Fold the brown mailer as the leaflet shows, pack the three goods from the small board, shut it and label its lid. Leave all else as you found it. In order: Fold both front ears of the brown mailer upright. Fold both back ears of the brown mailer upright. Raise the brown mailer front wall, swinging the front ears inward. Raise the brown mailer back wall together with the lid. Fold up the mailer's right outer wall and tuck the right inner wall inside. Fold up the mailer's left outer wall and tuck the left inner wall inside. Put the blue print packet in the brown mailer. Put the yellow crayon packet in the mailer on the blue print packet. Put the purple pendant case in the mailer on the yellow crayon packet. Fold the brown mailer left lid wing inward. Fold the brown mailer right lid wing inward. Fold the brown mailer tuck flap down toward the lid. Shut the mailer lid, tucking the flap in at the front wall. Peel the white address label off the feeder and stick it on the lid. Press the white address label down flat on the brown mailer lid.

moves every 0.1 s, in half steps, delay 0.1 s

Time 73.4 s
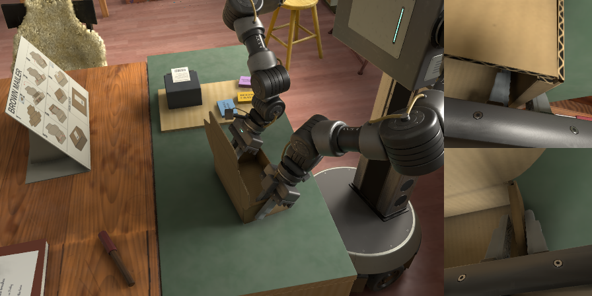C543 R490721468443578475461500592019e501633526 L511723421444580477538500408018e575635389

L492524496
L490508497e506498495
L490496497e504486495
L490486497e505484494
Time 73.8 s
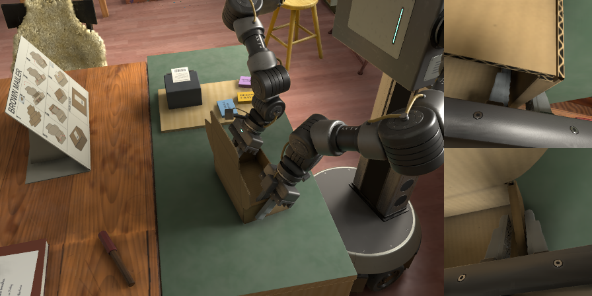C543 R490722468443578475461500592019e501633526 L511723421445580477538500408018e575635389

L492488496e506486495
Le506490495
hold
hold
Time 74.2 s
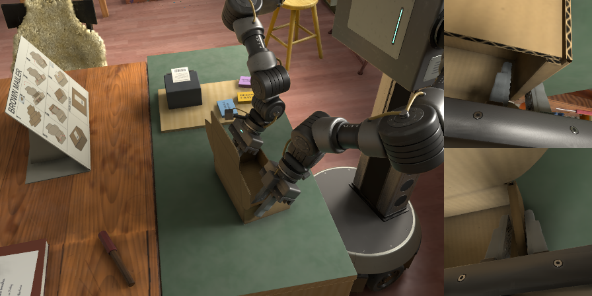C543 R490722468443578475461500592018e501633526 L510720421441577475538499408018e575633389

hold
hold
L498508497
hold
L498508497
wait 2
R494512499505500506500 L498506497
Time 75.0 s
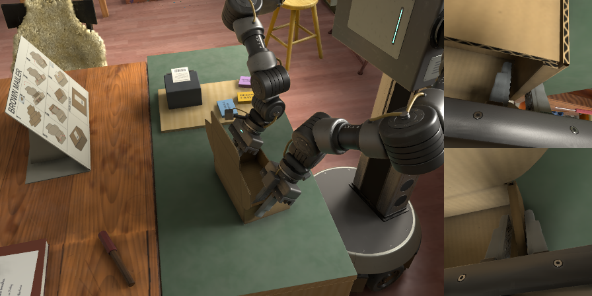C543 R490722468443578475461500592018e501633526 L510720421441577475538499408018e575633389

R495516504511502512500
R495524504510502510500
R497534502506502505500
R498544501504502505500
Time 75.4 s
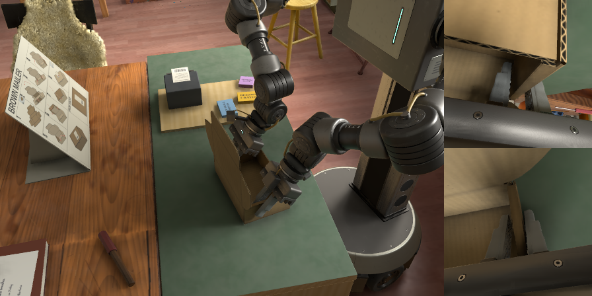C543 R490722468440578480461493592018e503633523 L510719420441576475538499408018e575633389

R497550500 L495510496
hold
R494540499
R493524498492502513500
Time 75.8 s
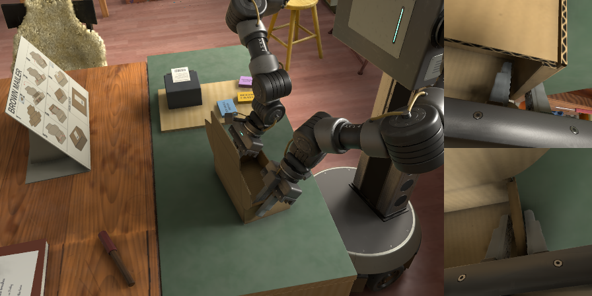C543 R490723469444581482460493591018e503634523 L510720421441576475538499408018e575634389

R493506498488504514500
R493492498487504512500
R493484498484504509500
R494488499
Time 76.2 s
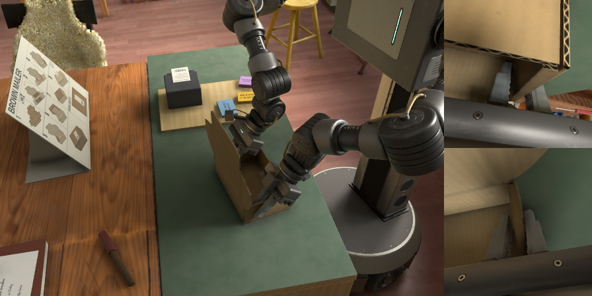C543 R490721468443579477461498592018e501633525 L510720420441577475538499408018e575634389

R494498499
hold
hold
R494484499500500500512 L495486496500500500512
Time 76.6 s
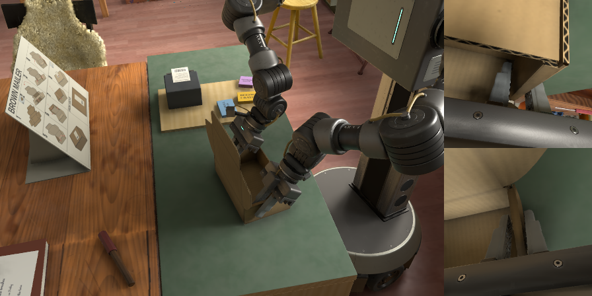C543 R490720468441577475462500592018e501632526 L510720420441577475538499408018e575633389

R493460500 L493462498502500499500
R493444500e501430492 L494444499
R497442502502502499540e511416485 L498442497502496499506
R497460520501514492540e510424490 L504460482508486491500
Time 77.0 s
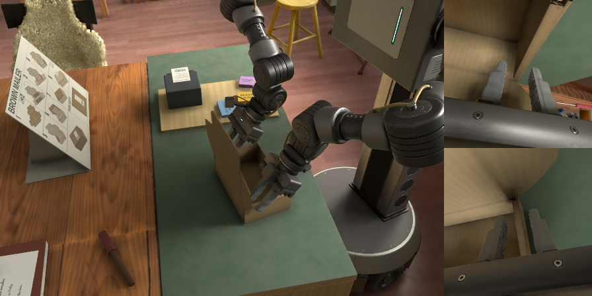C543 R489710469441576475462501592037e500625526 L510710420441577475539500408035e575628388

R496484542500530480527e504436502 L514482468520476480500
R493494565499546468500e496434518 L521488450530464470500
R495492578499558461500e486438535 L526486441537454466500
R498490586499564458500e483434547 L531482438540448463500
